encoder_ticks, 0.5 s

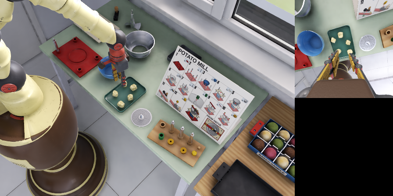R joints 53 2 33 110 2 35 -17, 297 -348 170, 1 2 -100, -61 -79 -2, 36. Torso joints 180. Base. Camera -400 -725 1254, 50 17 -85, 33 -94 0
2655,2068,2425,3304,2071,2448,1850,36,180,0,0,2048

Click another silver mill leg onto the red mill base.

2802,2198,2389,3144,2054,2511,1604,36,180,0,0,2048
